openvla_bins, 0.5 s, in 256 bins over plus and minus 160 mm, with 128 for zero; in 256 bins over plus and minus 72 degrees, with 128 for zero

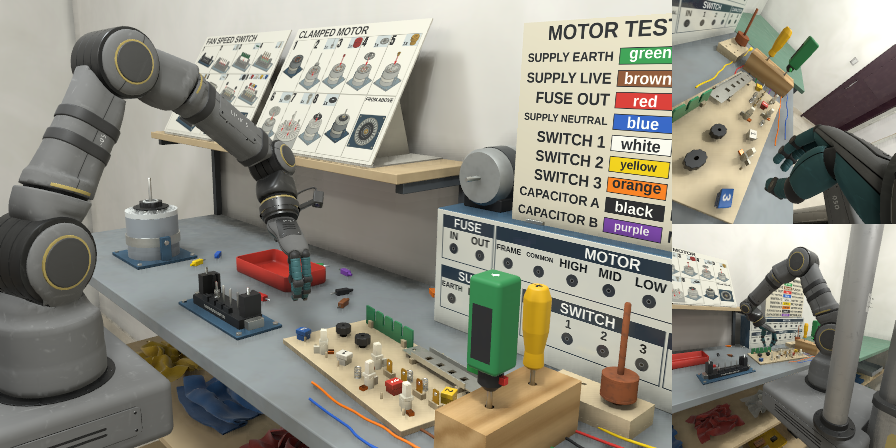R -61 104 1020, 2 97 23, 29 22 -93, 18, tips 13 24 105, 20 55 106, 5 55 105. Base. Camera 442, 0 -97 -23

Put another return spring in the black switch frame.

173 154 79 129 176 140 58 128 128 128 128 128 128 128 128 128 128 128 128
